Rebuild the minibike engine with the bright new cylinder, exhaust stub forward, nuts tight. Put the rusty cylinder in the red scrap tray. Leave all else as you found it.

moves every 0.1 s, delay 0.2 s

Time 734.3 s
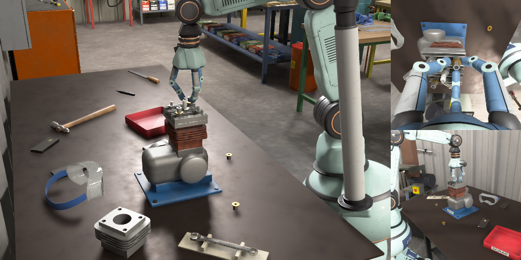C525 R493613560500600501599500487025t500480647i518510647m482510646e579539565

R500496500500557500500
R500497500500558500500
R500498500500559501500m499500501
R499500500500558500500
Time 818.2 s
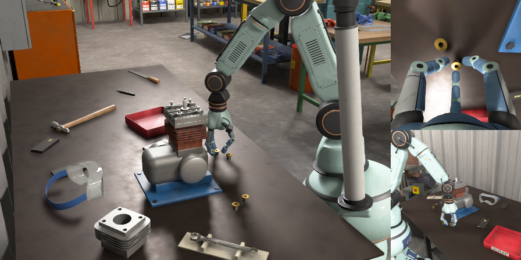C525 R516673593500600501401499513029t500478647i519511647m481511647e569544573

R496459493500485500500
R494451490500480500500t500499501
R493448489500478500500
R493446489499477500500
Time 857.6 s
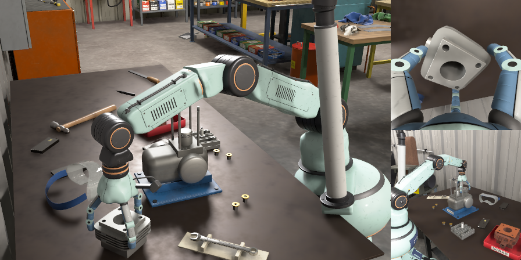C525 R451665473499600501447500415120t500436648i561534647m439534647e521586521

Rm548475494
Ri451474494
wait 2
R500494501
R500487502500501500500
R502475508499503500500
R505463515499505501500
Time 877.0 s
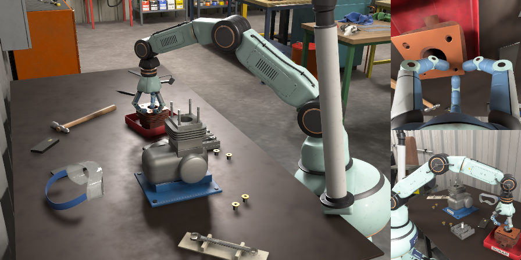C525 R456661647499600501488501401028t500478631i519512630m482510630e527576601

hold
R499497500t500501500
R499494500
R500491500m502500499
R501491500
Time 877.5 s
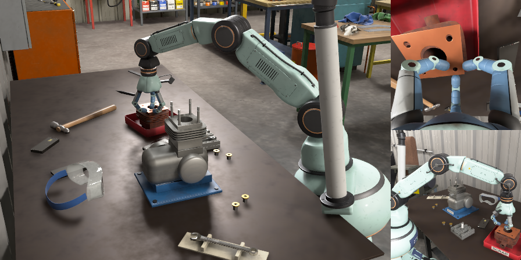C525 R455659647499600501488501401027t500478632i519511631m482510631e527576601

R500494500
hold
hold
hold
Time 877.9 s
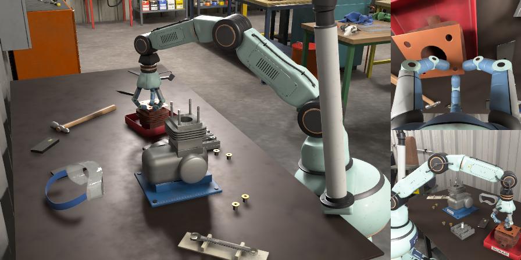C525 R455657647499600501488501401027t500478632i519511631m482510631e527575601

hold
R500493500
R501485497
R504478486500501500500
R506473473
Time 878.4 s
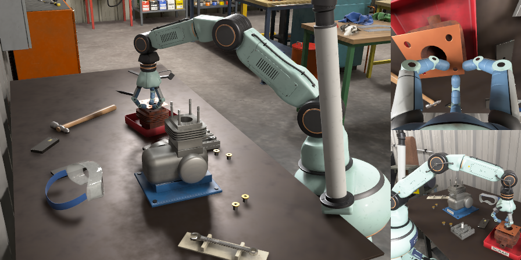C525 R455654647499600501488501401027t500478632i519511631m482510631e528574600

R508469465500502500500
R509467462
R509466462500502499500
R508466461500502499500
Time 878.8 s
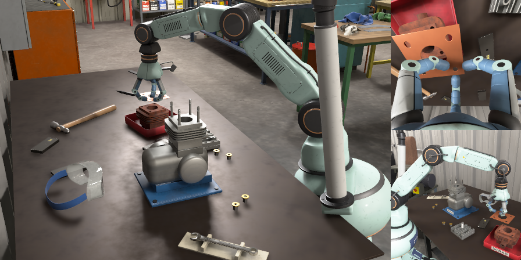C525 R458643635499600501486501401027t500478632i519511631m482510631e532566594

R508467461500502499500
R509467462500502500500
R509467462500503500500
R509466461
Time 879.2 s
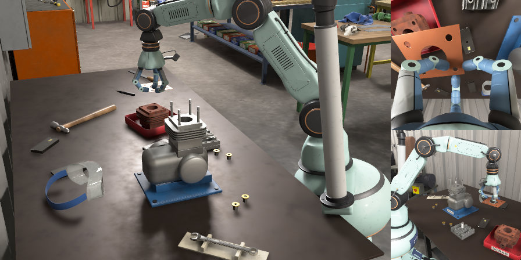C525 R462627616499600502482501402027t500478632i519511631m482510631e542553582

R509468460500502499500
R509470459500502499500
R509475458500502499500
R510479455500502500500
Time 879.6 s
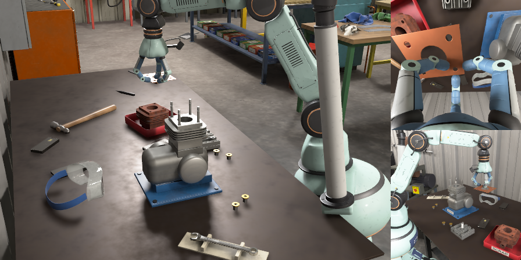C525 R466612598500600502479502402027t500478632i519511631m482510631e550547575

R511484452500502500500
R511490451499502499500
R511493450499502499500
R511495451500502500500
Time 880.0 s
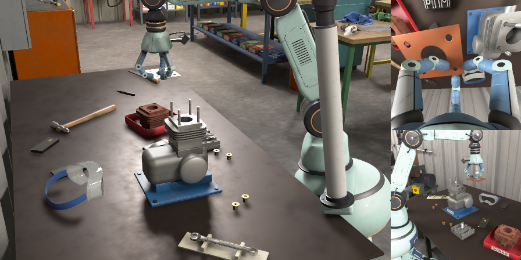C525 R469606580499600503476503403027t500478632i519511631m482510631e555544571

R512497451500502500500
R511500451499503499500
R509506458
R507513467500502500500
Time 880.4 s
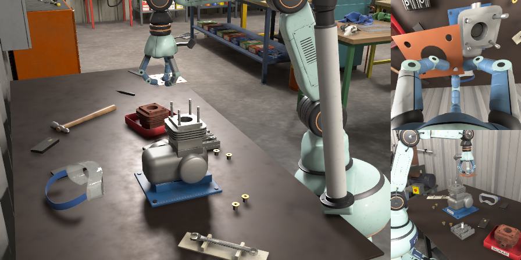C525 R474604558500600503473503404027t500478632i519511631m482510631e560542566

R504516482
R501515494
R500509500m502501499
R500503501
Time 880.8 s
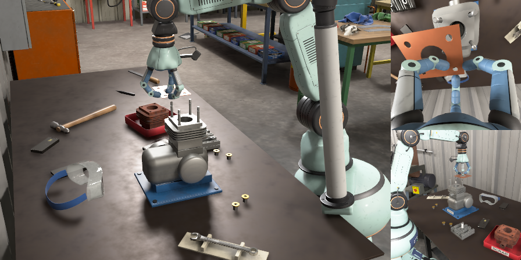C525 R476610546500600503470503405027t500478632i519511631m482510631e561541564

hold
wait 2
R500500500500501500500
hold
R500500500500500500500
